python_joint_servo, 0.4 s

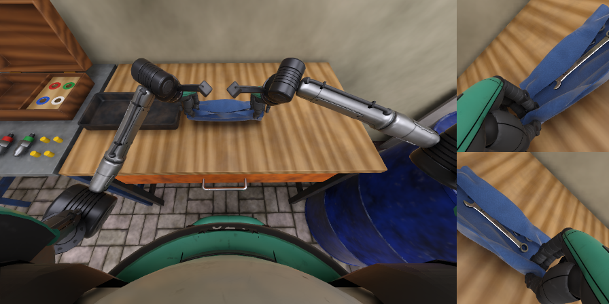R joints 63 45 -68 118 38 -82 63, 480 -91 887, -6 0 -100, 99 9 -6, 0, tips 14 46 121, 19 59 125, 4 58 124, -13 53 122, -28 56 109. L joints 29 23 -26 117 19 -94 25, 491 123 881, -7 1 -100, -98 16 7, 0, tips 15 -47 121, 23 -58 125, 5 -57 124, -12 -54 122, -28 -56 109. Torso joints 250. Base. Head 0 54. Camera 121 0 1284, 48 0 -88, 0 -100 0
right.servo_j([1.101, 0.777, -1.190, 2.067, 0.665, -1.434, 1.092])
right.gripper.move(0.000)
right.move_thumb(0.014, 0.046, 0.121)
right.move_index(0.019, 0.059, 0.125)
right.move_middle(0.004, 0.058, 0.124)
right.move_ring(-0.013, 0.053, 0.122)
right.move_little(-0.028, 0.056, 0.109)
left.servo_j([0.498, 0.394, -0.446, 2.039, 0.339, -1.638, 0.436])
left.gripper.move(0.000)
left.move_thumb(0.015, -0.047, 0.121)
left.move_index(0.023, -0.058, 0.125)
left.move_middle(0.005, -0.057, 0.124)
left.move_ring(-0.012, -0.054, 0.122)
left.move_little(-0.028, -0.056, 0.109)
torso.move(0.250)
base.move(0.000, 0.000, 0.000)
head.move(-0.001, 0.951)

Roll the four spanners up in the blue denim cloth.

right.servo_j([1.147, 0.748, -1.168, 1.983, 0.740, -1.434, 1.022])
right.move_thumb(0.019, 0.070, 0.108)
right.move_index(0.019, 0.040, 0.117)
right.move_middle(0.005, 0.051, 0.121)
left.servo_j([0.573, 0.361, -0.453, 1.968, 0.346, -1.675, 0.430])
left.move_thumb(0.019, -0.069, 0.109)
left.move_index(0.020, -0.041, 0.118)
left.move_middle(0.005, -0.051, 0.121)
left.move_little(-0.027, -0.057, 0.109)
